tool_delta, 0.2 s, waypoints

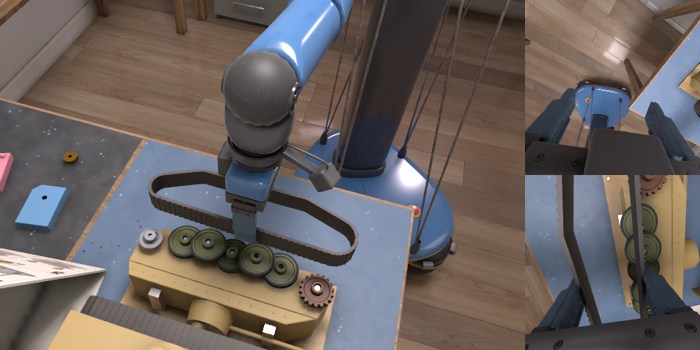R 9 538 354, 0 100 0, -30 0 -95, 71. L 424 359 255, 0 100 0, -100 0 -6, 94. Base. Camera 684, 3 79 61, 100 -4 0

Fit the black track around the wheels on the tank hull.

R496539503500500500494 L500500500 B500500500
